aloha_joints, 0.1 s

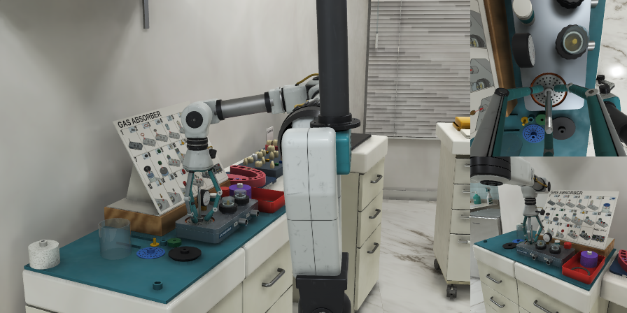R joints 49 96 -55 99 -88 80 52, 389 -531 67, 0 0 -100, -68 73 0, 27, tips 0 -20 199, 17 10 199, -17 10 199. Torso joints 323. Base. Camera -52 1100 665, 19 -95 -24, -98 -20 -1
[0.852, 1.672, -0.958, 1.735, -1.532, 1.402, 0.902, 0.15, 0.000, -0.020, 0.199, 0.017, 0.010, 0.199, -0.017, 0.010, 0.199, 0.323, 0.000, 0.000, 0.000]

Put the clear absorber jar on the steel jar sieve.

[0.856, 1.674, -0.952, 1.736, -1.529, 1.412, 0.901, 0.16, 0.000, -0.020, 0.199, 0.017, 0.010, 0.199, -0.018, 0.011, 0.199, 0.323, 0.000, 0.000, 0.000]
